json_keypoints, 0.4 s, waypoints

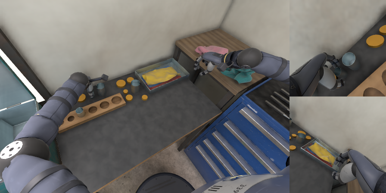R 559 -252 214, 21 4 -98, 96 19 21, 23, tips 15 28 125, 24 66 126, 6 65 125, -10 40 66, -21 39 60. L 708 293 48, 0 0 -100, -100 -3 0, 44, tips 15 -17 124, 24 -76 125, 7 -76 125, -10 -41 66, -21 -39 59. Base. Camera 170 213 665, 55 -26 -80, -33 -94 8
{"right": {"points": [534.7, -257.2, 330.8, 539.0, -256.3, 209.0, 579.8, -248.2, 218.0], "thumb": [15.0, 27.9, 124.5], "index": [24.0, 65.8, 125.8], "middle": [6.2, 65.0, 125.1], "ring": [-10.2, 40.3, 66.0], "little": [-21.1, 38.7, 59.8]}, "left": {"points": [708.4, 293.6, 168.4, 676.5, 292.6, 48.4, 740.2, 294.4, 48.3], "thumb": [15.3, -17.3, 124.2], "index": [23.9, -75.8, 125.2], "middle": [6.5, -76.3, 125.4], "ring": [-9.6, -40.5, 66.3], "little": [-21.4, -38.8, 59.4]}, "base": [0.0, 0.0, 0.000]}

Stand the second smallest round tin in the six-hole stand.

{"right": {"points": [534.7, -257.2, 330.8, 539.2, -256.1, 209.0, 580.1, -248.0, 218.0], "thumb": [14.6, 27.4, 124.2], "middle": [6.3, 64.9, 125.1], "ring": [-10.3, 40.4, 65.9], "little": [-20.8, 38.6, 59.8]}, "left": {"points": [708.4, 293.8, 168.7, 684.2, 293.0, 48.7, 732.6, 294.3, 48.7], "thumb": [15.4, -24.5, 124.3], "index": [23.9, -66.7, 125.2], "middle": [6.5, -67.2, 125.4], "ring": [-9.7, -40.5, 66.5], "little": [-21.2, -38.8, 59.4]}}
